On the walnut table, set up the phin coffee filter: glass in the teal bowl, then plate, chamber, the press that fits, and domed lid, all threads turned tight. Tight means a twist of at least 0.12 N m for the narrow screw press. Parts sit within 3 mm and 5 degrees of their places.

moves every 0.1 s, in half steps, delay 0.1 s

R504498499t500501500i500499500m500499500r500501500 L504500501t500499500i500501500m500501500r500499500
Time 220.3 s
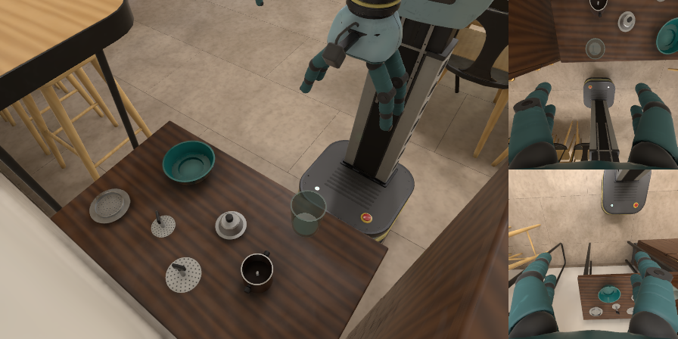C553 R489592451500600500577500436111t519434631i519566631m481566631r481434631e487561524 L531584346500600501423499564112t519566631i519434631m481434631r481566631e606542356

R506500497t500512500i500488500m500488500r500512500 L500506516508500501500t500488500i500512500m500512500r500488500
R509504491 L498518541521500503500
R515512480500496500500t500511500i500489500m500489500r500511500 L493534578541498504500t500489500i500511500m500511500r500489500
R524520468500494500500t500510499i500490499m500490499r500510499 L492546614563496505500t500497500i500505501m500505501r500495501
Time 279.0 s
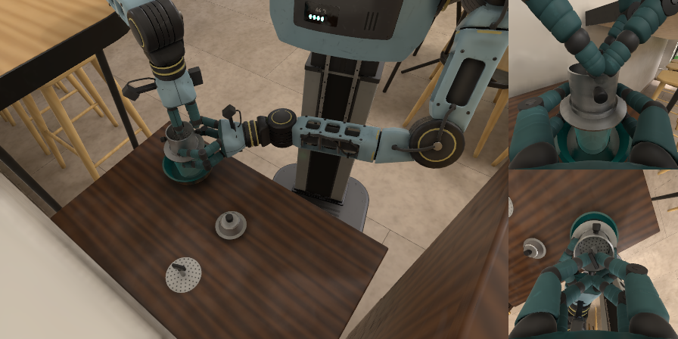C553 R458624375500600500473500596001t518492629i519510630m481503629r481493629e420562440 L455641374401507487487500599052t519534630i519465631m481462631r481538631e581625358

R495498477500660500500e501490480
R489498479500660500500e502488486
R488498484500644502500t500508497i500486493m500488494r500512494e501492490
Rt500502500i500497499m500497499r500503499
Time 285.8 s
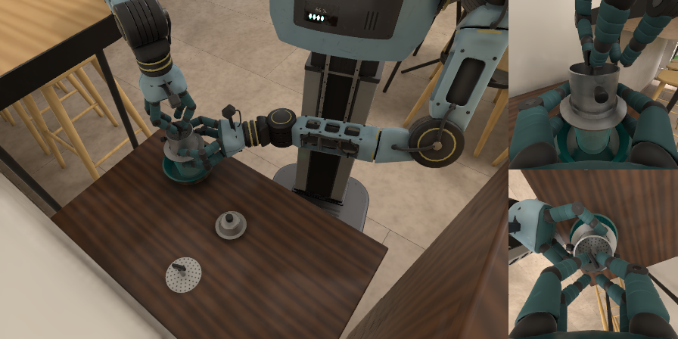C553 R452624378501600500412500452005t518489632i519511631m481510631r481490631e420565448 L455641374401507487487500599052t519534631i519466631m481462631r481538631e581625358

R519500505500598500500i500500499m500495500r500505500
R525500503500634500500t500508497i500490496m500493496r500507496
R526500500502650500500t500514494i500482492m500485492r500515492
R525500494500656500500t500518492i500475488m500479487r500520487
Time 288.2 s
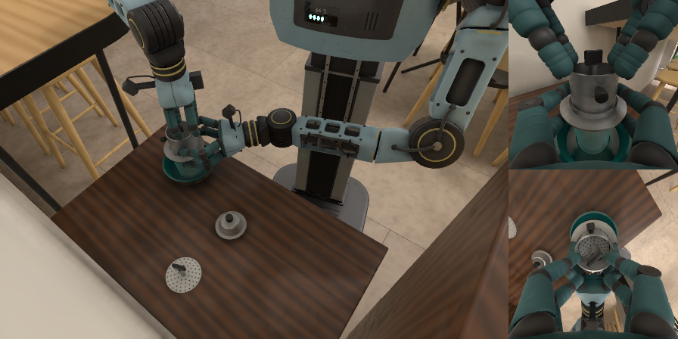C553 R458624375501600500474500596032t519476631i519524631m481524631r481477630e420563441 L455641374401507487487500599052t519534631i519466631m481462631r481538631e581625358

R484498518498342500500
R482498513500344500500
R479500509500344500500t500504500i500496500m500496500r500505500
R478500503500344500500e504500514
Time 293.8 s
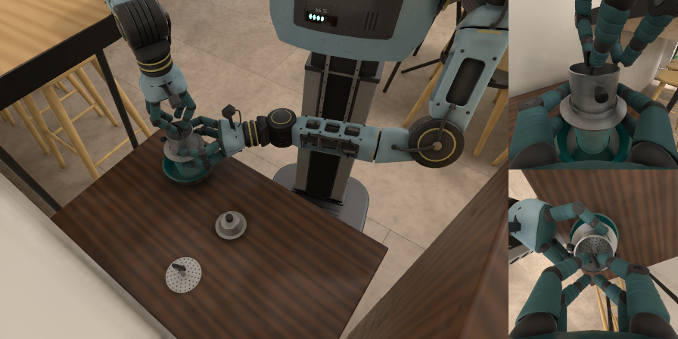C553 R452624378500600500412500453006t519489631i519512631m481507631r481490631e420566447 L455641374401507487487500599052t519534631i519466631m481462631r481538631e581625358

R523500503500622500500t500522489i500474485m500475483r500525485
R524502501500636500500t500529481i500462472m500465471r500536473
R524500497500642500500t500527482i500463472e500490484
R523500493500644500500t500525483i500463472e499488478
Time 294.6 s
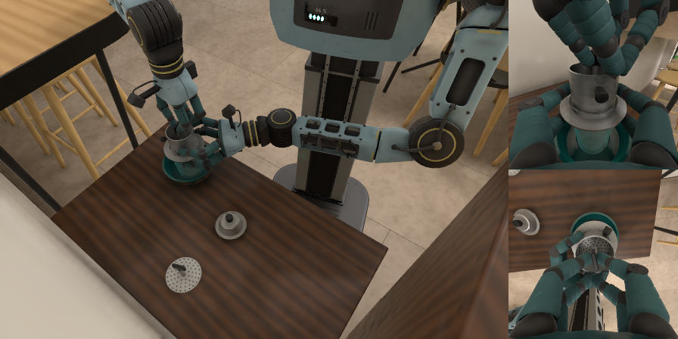C553 R457625376500600500436500577000t519494630i519510630m481503629r481493629e420563442 L455641374401507487487500599052t519534631i519466631m481462631r481538631e581625358

R507498479500644500500
R503498479500644500500
R497500480500644500500e501488482
R493500481500640500500
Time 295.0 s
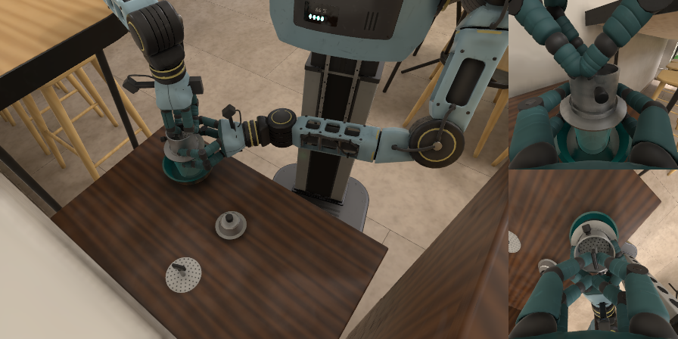C553 R458625373500600500512500599000t519494630i519510630m481503629r481493629e420563438 L455641374401507487487500599052t519534631i519466631m481462631r481538631e581625358

R492498485500622502500
R492498489500602502500
R493498491500586500500
R493498493498578500500
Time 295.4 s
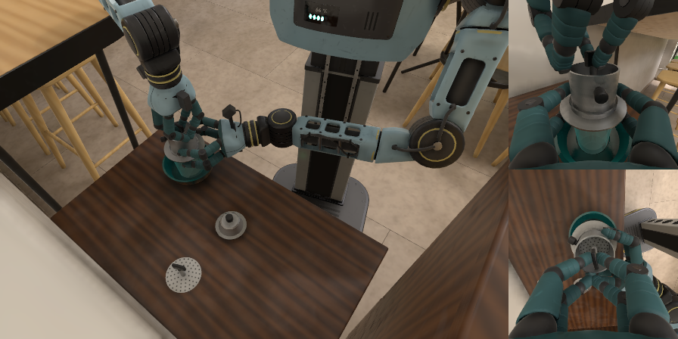C553 R457625370500600500574500568000t519494630i519510630m481503629r481493629e420561436 L455641374401507487487500599052t519534631i519466631m481462631r481538631e581625358

R493498495498574500500
R493500497500574500500
R492500497500574500500
R492500499500572500500 L501498504498500500500
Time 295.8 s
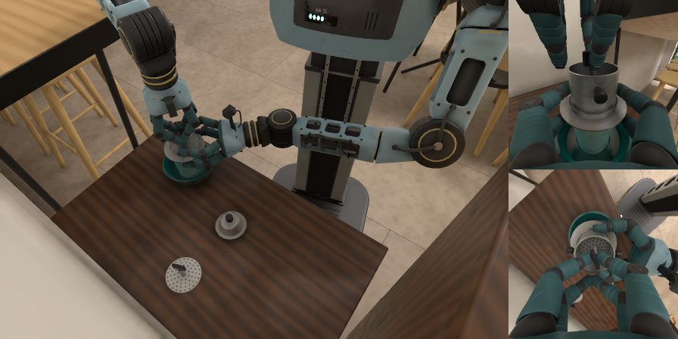C553 R455625369500600500595500531000t519494630i519510630m481503629r481493629e420562437 L455641374401507487487499599052t519534631i519466631m481462631r481538631e581625358

R494500499500552500500
L501498504
hold
hold
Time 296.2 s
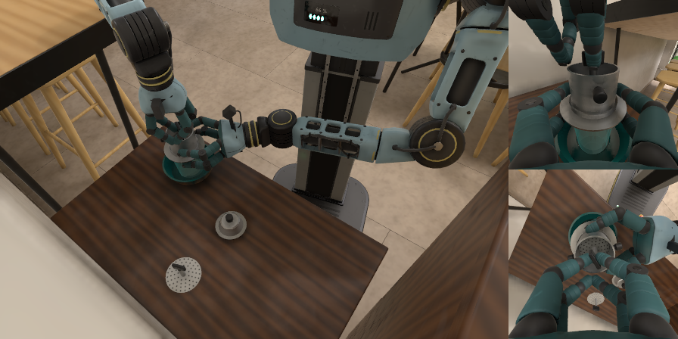C553 R453625369501600500600499500000t518494630i519510630m481503629r481493629e420562437 L455641374401507488488499599052t519534631i519466631m481462631r481538631e581625358

R502498502500498500500 L502498502500500500500
hold
hold
Rt501525485i500463471
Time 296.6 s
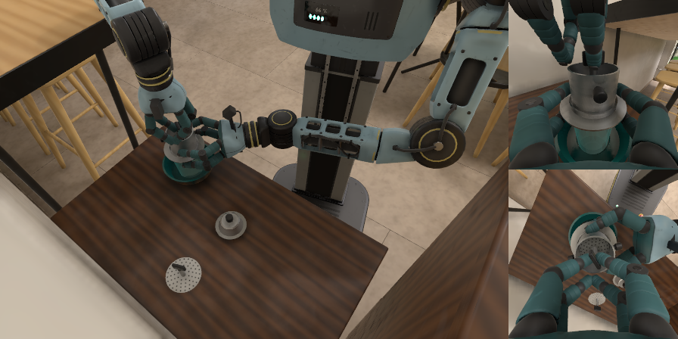C553 R453625369501600501600499500000t518494630i519510630m481503629r481493629e420562437 L455641374401507488488499599052t519534631i519466631m481462631r481538631e582625358

hold
Rt501517491i500473483m500477484r500524485 Lt500483497i500530491m500533491r500467491
Rt500504498i500493497m500494497r500506497 Lt500496500i500507499m500508499r500492499
R504496499t500499500i500502500m500502500r500498500 L502496502t500502500i500498500m500498500r500502500
Rt500497500i500503500m500503500r500496500 Lt500504500i500497500m500497500r500503500
Rt501493500i500506500m500508500r500494500 Lt500508500i500493500m500494500r500506500
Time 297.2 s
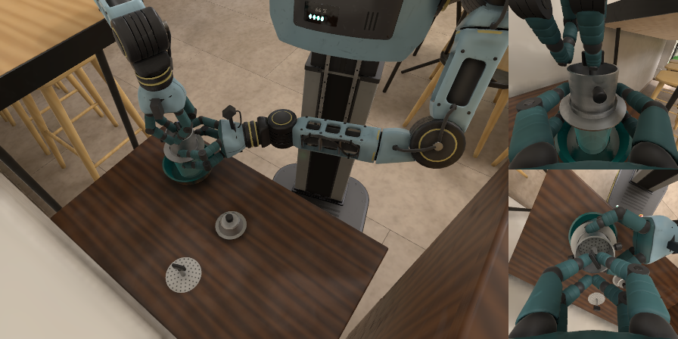C553 R453625369501600501600499500004t517492630i519512631m481505629r481491629e420562437 L455641374401507488488499599056t519536631i519463631m481460631r481540631e582625358

Rt501491500i500507500m500509501r500495501 Lt500517500i500484500m500485500r500515500
R502492502m500509501r500495501 L510498501t500513500i500486500m500487500
R504476499i500501500m500507501r500496501 L531498504i500491500m500494500r500506500
R512462488m500504501r500497501 L558498510
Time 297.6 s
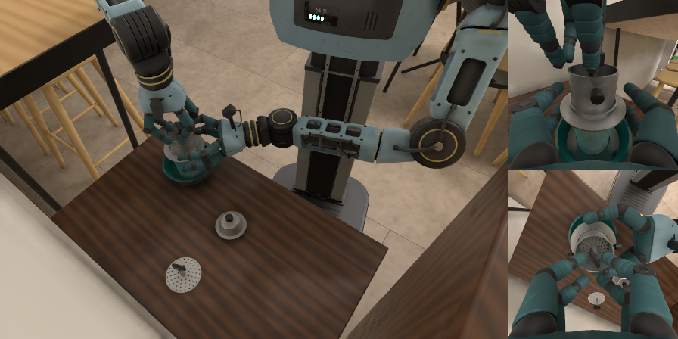C553 R453624369501600501600499500019t518483630i519519631m481513630r481486630e420562437 L455640374401507488488499599084t519550631i519450631m481448631r481553631e582625357

R535464459500498500500t501500501 L590494522500496500500
R556480427500494502500 L609486531500488500500
R571508403500490502500i500500501 L608480537500476502500
R580532392498488500500 L592478537500466502500
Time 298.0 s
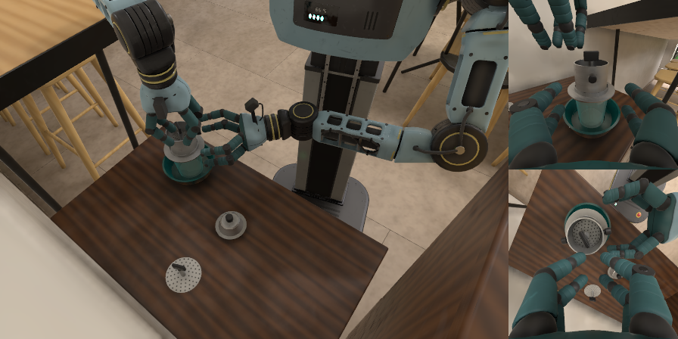C553 R458619362500600501600500501018t519483631i519517630m481516631r481484631e421559430 L469639377401507484484499599086t519551631i519449631m481449631r481552631e592626356

R581546390498486500500m500501500e549490364 L570478541500464502500
R581552390496486501500t500496500i500504500m500505500r500495500 L552480539500468500500
R580558392496486501500 L537484535500476500500
R575568401496486501500 L526490527
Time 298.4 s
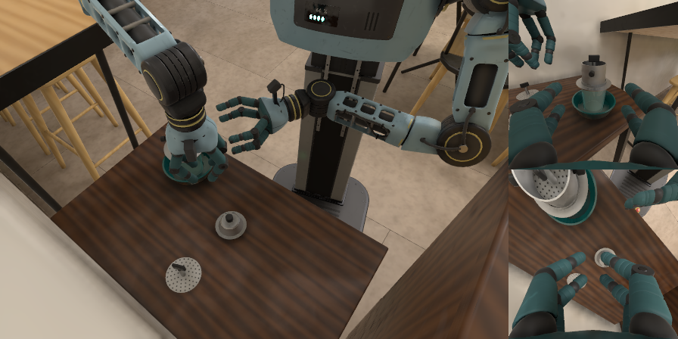C553 R471627343500600502600500509021t519481631i519519631m481518631r481482631e428557407 L480636382406507467467499594086t519551631i519449631m481449631r481552631e599630363

R560580421496488501500 L514494516
R543586445496490501500
R524576470
R510560488496496499500
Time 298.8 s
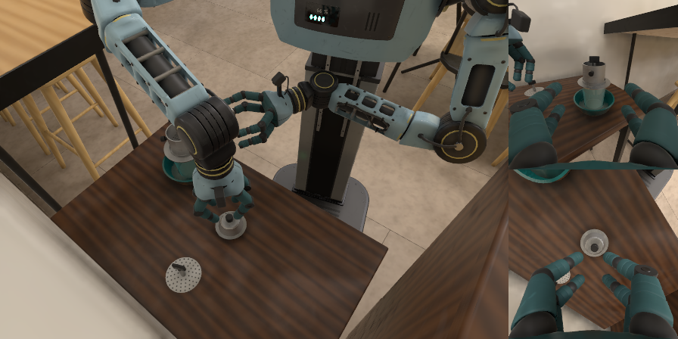C553 R480639330499600501599501515026t519479631i519521631m481521631r481479631e438562391 L483635385407507463463499593086t519551631i519449631m481449631r481552631e600632367

R504538497
R500520500
R500510502
hold
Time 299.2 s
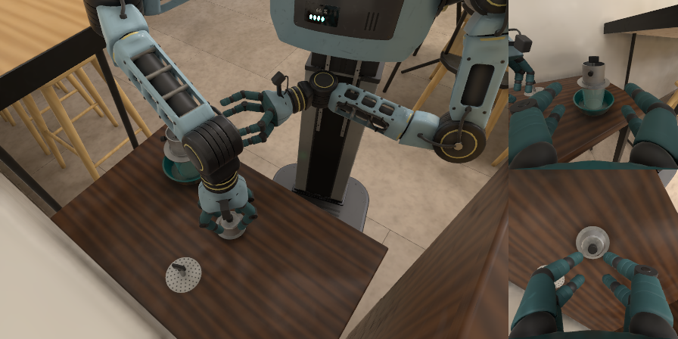C553 R480645329500600500599500516026t519479631i519521631m481521631r481479631e439566389 L483635385407507463463499593086t519551631i519449631m481449631r481552631e600632367

hold
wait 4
L503500504
Le495498497
hold
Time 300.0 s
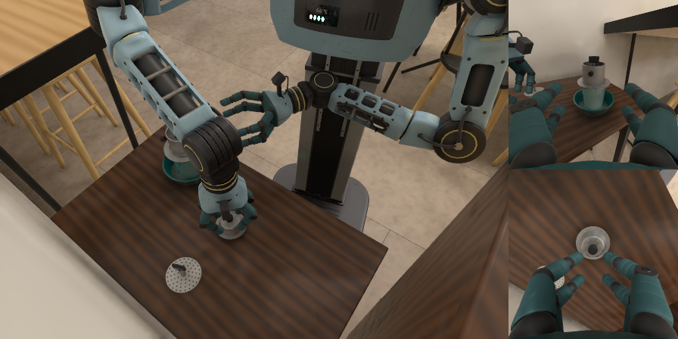C553 R480646329500600500599500516026t519479631i519521631m481521631r481479631e439566389 L483635385407507463463499593086t519551631i519449631m481449631r481552631e600632367

L500500502
hold
hold
R502514502
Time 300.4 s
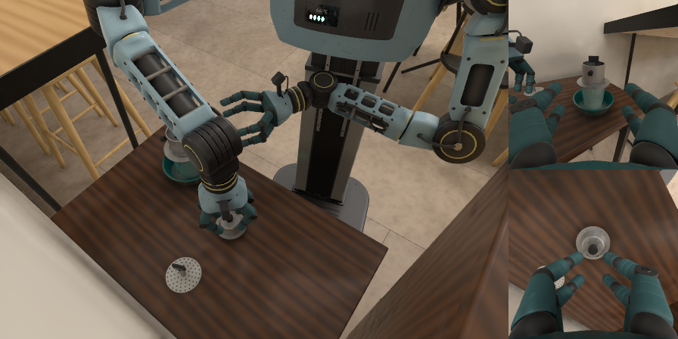C553 R480646329500600500599500516026t519479631i519521631m481521631r481479631e439566389 L482635385407507463463499593086t519551631i519449631m481449631r481552631e599632367

R502530502500498502500
R502538502
R500534502
R501522504
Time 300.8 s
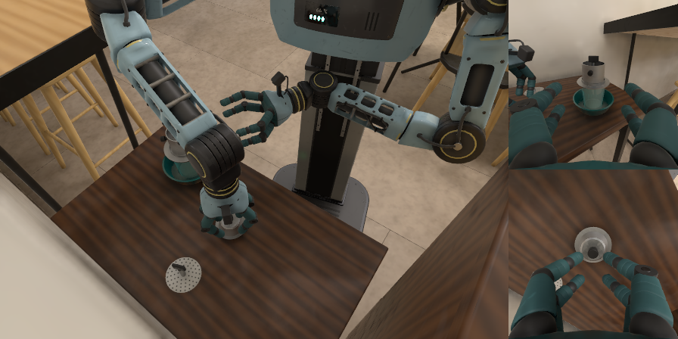C553 R480650329499600500599501517026t519479631i519521631m481521631r481479631e440568388 L482635385407507463463499593086t519551631i519449631m481449631r481552631e599632367

hold
R502504502
Rt500506500i500495500m500496500r500504500
hold
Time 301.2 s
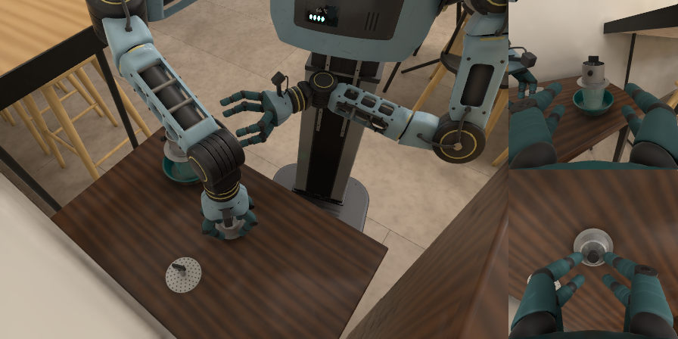C553 R480653330499600500598501517026t519479631i519521631m481521631r481479631e440569388 L482635385407507463463499593086t519551631i519449631m481449631r481552631e599632367

Rt500506500i500495500m500496500r500504500
Rt500506500i500495500m500496500r500504500
Rt500506500i500495500m500496500r500504500
Ri500495500m500496500r500504500
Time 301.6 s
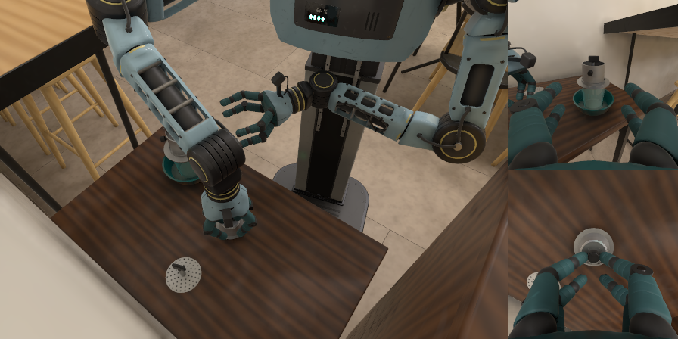C553 R480653329499600500598501517013t519486632i519516631m481517631r481484631e440569388 L482635385407507463463499593086t519551631i519449631m481449631r481552631e599632367

Rt500500499i500500499m500496500r500504500
Ri500500499m500496500r500504500
Rt500505498i500494498m500498499r500502499
Rt500510497i500487496m500493497r500507497
Rt500513495i500482493m500488494r500512494
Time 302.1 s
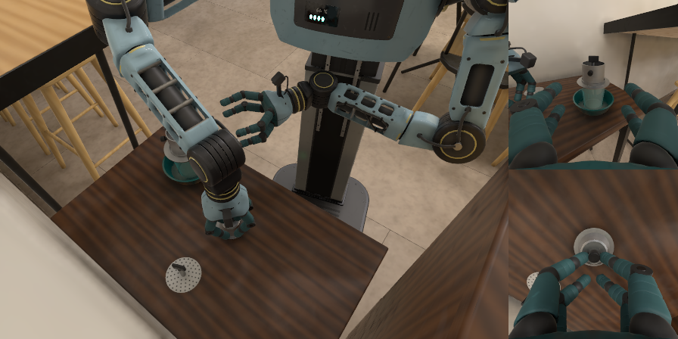C553 R480653329499600500598501517012t519488631i519516631m481512630r481489630e440569388 L482635385407507463463499593086t519551631i519449631m481449631r481552631e599632367

Rt500513495i500481492m500487494r500512494
Rm500491496
Rr500507497
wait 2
R502474502
R502446502
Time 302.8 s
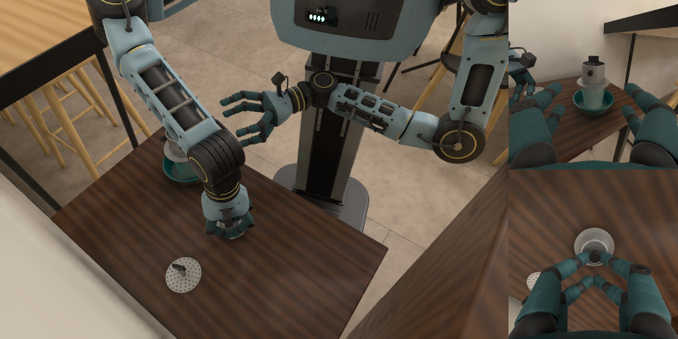C553 R480653329499600500598501517009t519489631i519515631m481506628r481494628e440569388 L482635385407507463463499593086t519551631i519449631m481449631r481552631e599632367

R502408502
R501380504
R499362506e491434520
R494358515
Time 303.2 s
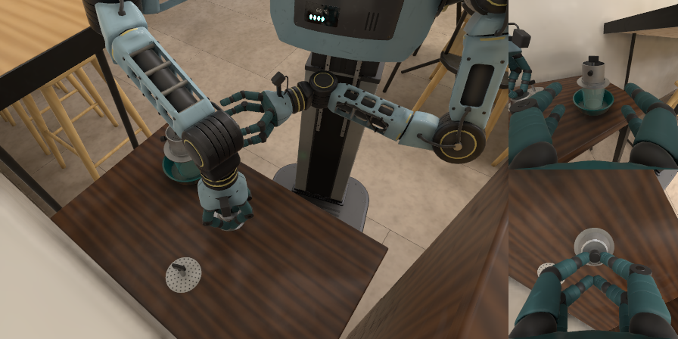C553 R480641330499600499598501517009t519489631i519515631m481506628r481494628e438564390 L482635385407507463463499593086t519551631i519449631m481449631r481552631e599632367

R477370540
R459388566502500500500
R440414593
R431436609
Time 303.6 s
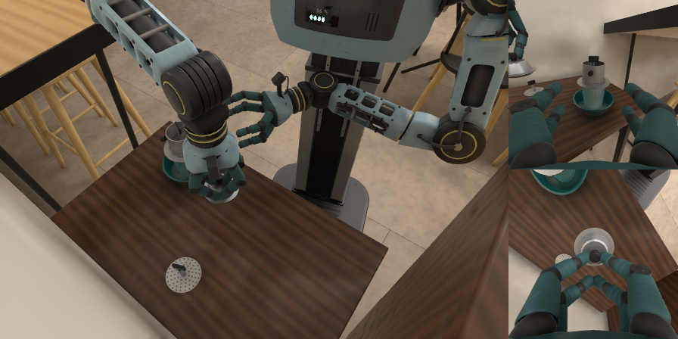C553 R477620334499600499599501517009t519489631i519515631m481506628r481494628e434554397 L483635385407507463463499593086t519551631i519449631m481449631r481552631e599632367

R424450618
R424456620
R426462618
R433474610
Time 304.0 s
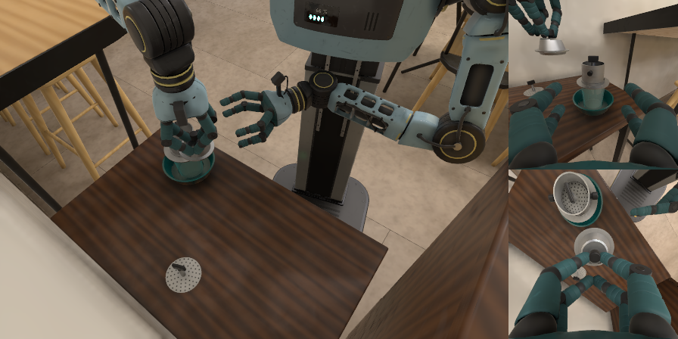C553 R465610352500600498599501517009t519489631i519515631m481506628r481494628e424553417 L482635385407507463463499593086t519551631i519449631m481449631r481552631e599632367

R448496586
R466516559
R482522533
R494518515
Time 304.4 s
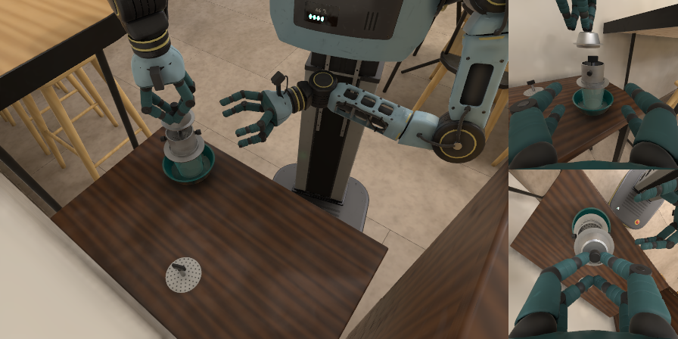C553 R456608367500600499599500517009t519489631i519515631m481506628r481494628e420558435 L482635385407507463463499593086t519551631i519449631m481449631r481552631e599632367

hold
hold
hold
hold
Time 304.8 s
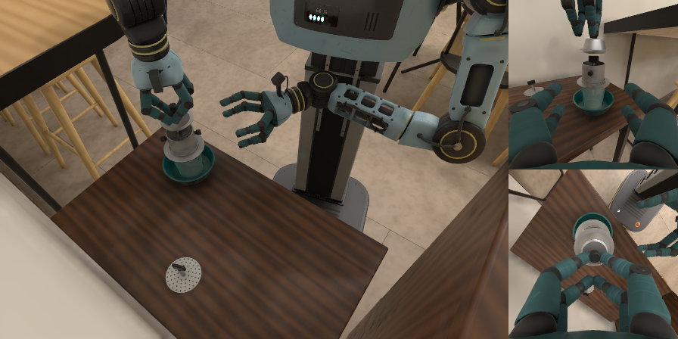C553 R455610369500600500599500517009t519489631i519515631m481506628r481494628e420560437 L482635385407507463463499593086t519551631i519449631m481449631r481552631e599632367

R500500500
R498502498
R498506498t500511496i500481492
R500510500
R502512500
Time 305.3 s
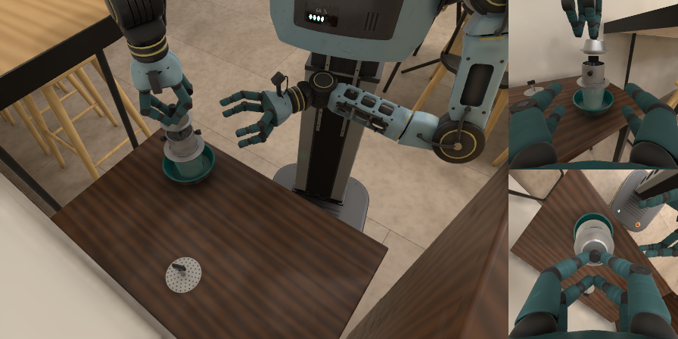C553 R454611369500600500599500517009t519489631i519515631m481506628r481494628e420560437 L482635385407507463463499593086t519551631i519449631m481449631r481552631e599632367

R502512502
R502514502
R502514502
R502514502
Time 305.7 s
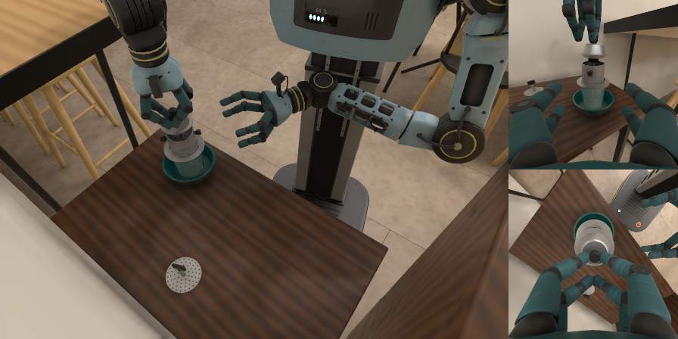C553 R454613369499600500599501517009t519489631i519515631m481506628r481494628e420560437 L482635385407507463463499593086t519551631i519449631m481449631r481552631e599632367

R502514502
R504514501
R504514501
R504514501
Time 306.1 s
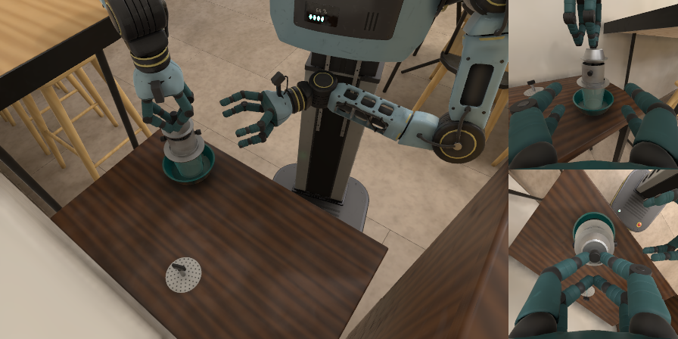C553 R454616369499600500599501517009t519489631i519515631m481506628r481494628e420561437 L482635385407507463463499593086t519551631i519449631m481449631r481552631e599632367

R502514502
R502512500
hold
hold
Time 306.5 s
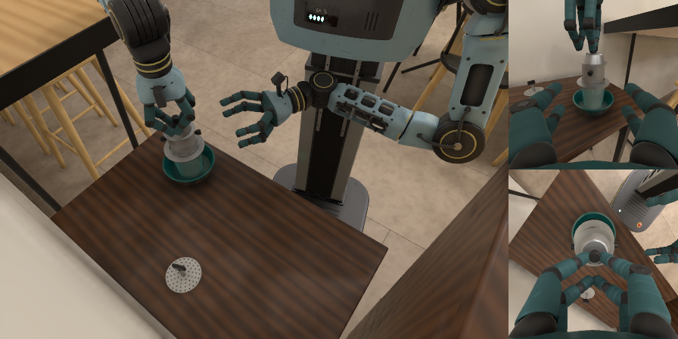C553 R454618369500600500599500517009t519489631i519515631m481506628r481494628e420562437 L482635385407507463463499593086t519551631i519449631m481449631r481552631e599632367

hold
R502500502t500507497i500488495m500496498r500504498
R502498502t500502499i500497499m500499499r500501499
Rt500498500i500502500m500502500r500498500
Rt500496500i500504500m500504500r500496500
Rt500492500i500506500m500507501r500493501
R502496502t500479499i500519499m500521502r500479502
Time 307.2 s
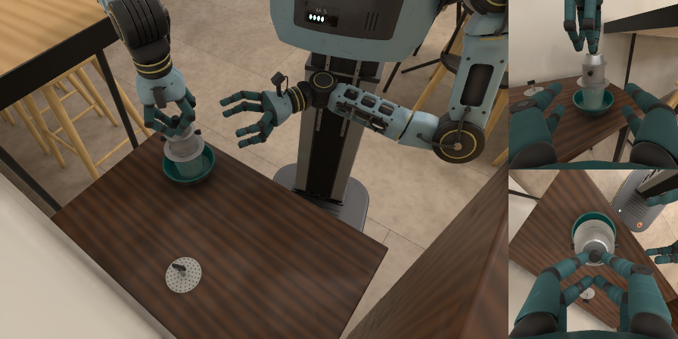C553 R454619369500600500599500517014t519487631i519517631m481508628r481492628e420562437 L482635385407507463463499593086t519551631i519449631m481449631r481552631e599632367

R505476503t500481500i500516500m500522503r500479503e501486504
R507454507t500487500i500511500m500518502r500482502
R516432528m500511501r500490501
R527426551r500495500
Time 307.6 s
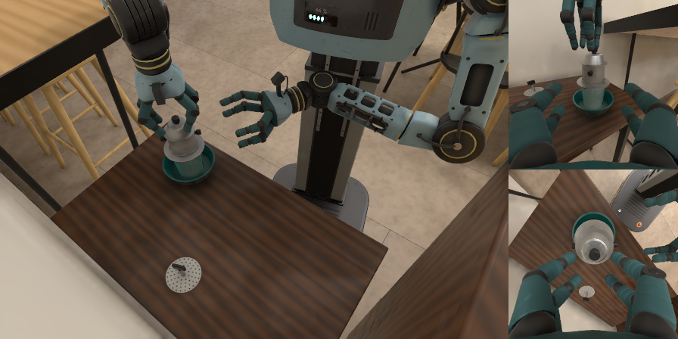C553 R454616369499600500599501517049t519468631i519533631m481528631r481473631e420560437 L482635385407507463463499593086t519551631i519449631m481449631r481552631e599632367

R536438570r500497500
R537458576
R534476566
R525488549
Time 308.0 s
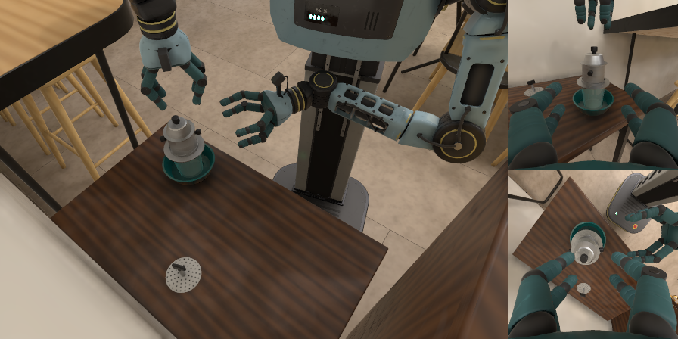C553 R459605378499600499599501517050t519467631i519533631m481533631r481468631e420560443 L482635385407507463463499593086t519551631i519449631m481449631r481552631e599632367

R516494530
hold
hold
hold
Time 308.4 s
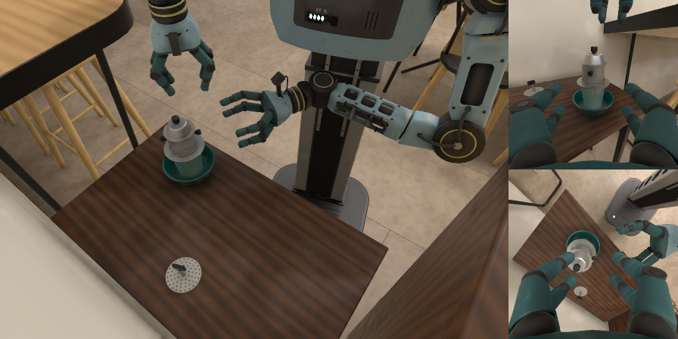C553 R462604384499600499599501517050t519467631i519533631m481533631r481467631e421561447 L482635385407507463463499593086t519551631i519449631m481449631r481552631e599632367

hold
hold
hold
hold
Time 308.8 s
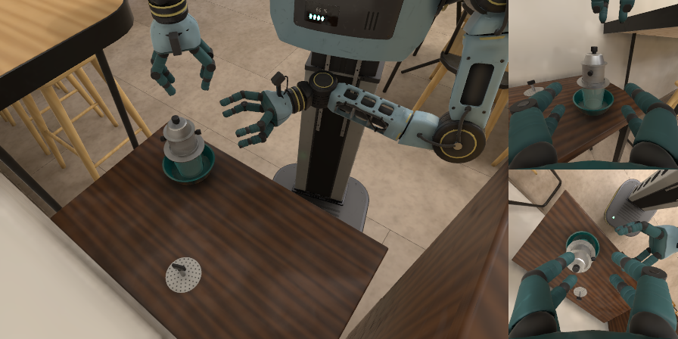C553 R462604384500600500599501517050t519467631i519533631m481533631r481467631e421561447 L482635385407507463463499593086t519551631i519449631m481449631r481552631e599632367

hold
hold
hold
hold
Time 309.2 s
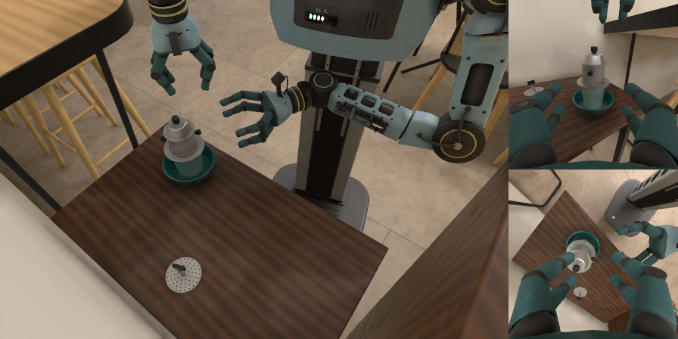C553 R462604384500600500599500517050t519467631i519533631m481533631r481467631e421561447 L482635385407507463463499593086t519551631i519449631m481449631r481552631e599632367

done
